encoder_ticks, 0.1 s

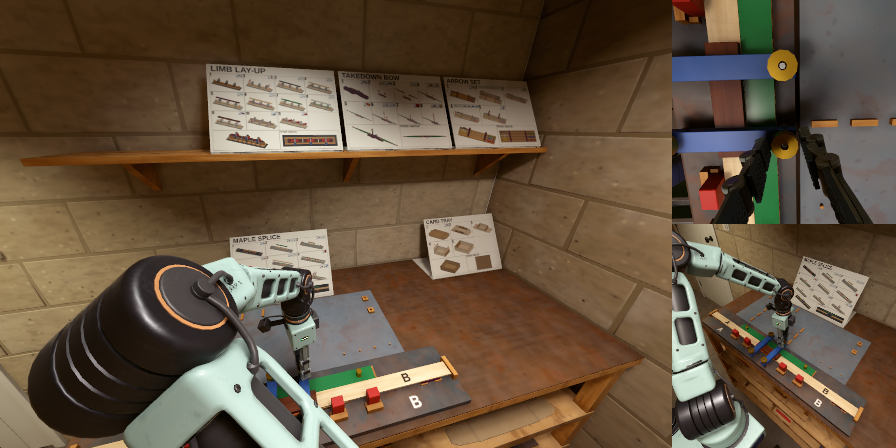R joints -66 43 -66 116 49 55 50, 443 108 86, 0 -1 -100, 97 23 0, 36. Torso joints 419. Base. Camera 10 114 691, 90 -21 -39, -23 -97 0
1301,2536,1299,3368,2602,2675,2623,36,419,0,0,2048

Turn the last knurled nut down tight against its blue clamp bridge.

1335,2493,1356,3365,2544,2643,2366,36,418,0,0,2048
